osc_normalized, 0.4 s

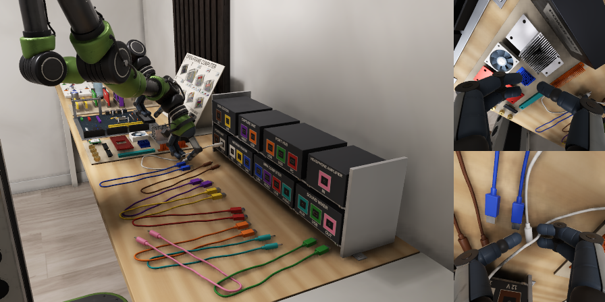R 462 95 791, 4 3 -100, -46 89 0, 22, tips 0 -20 129, 12 19 131, -12 18 131. L 417 321 882, -4 -3 -100, 63 -77 0, 21, tips 0 20 130, 12 -18 131, -12 -18 131. Base. Camera 47 -1114 1305, 40 85 -36, 91 -43 0

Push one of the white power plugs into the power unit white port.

[0.005, -0.014, -0.022, 0.000, 0.000, 0.000, 0.66, 0.000, 0.000, 0.000, 0.000, 0.000, 0.000, 0.000, 0.000, 0.000, 0.000, 0.000, 0.000, 0.000, 0.000, 0.000, 0.66, 0.000, 0.000, 0.000, 0.000, 0.000, 0.000, 0.000, 0.000, 0.000, 0.000, 0.000, 0.000]
